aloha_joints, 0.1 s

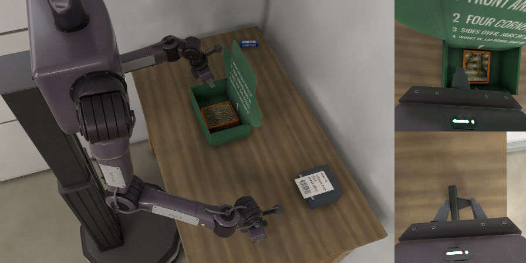R joints -5 5 30 88 -40 -68 11, 434 -395 52, 26 0 -97, -2 -100 0, 49. L joints -9 0 4 106 -26 -74 23, 477 192 129, 37 -10 -93, -2 -100 10, 0. Torso joints 941. Base. Camera 122 -736 1235, 17 54 -82, 95 -30 0
[-0.156, -0.008, 0.065, 1.843, -0.459, -1.286, 0.396, 0.00, -0.089, 0.083, 0.531, 1.542, -0.696, -1.187, 0.197, 0.45, 0.941, 0.000, 0.000, 0.000]

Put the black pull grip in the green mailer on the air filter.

[-0.178, -0.008, 0.079, 1.871, -0.470, -1.299, 0.392, 0.00, -0.161, 0.000, 0.530, 1.704, -0.730, -1.256, 0.235, 0.39, 0.941, 0.000, 0.000, 0.000]
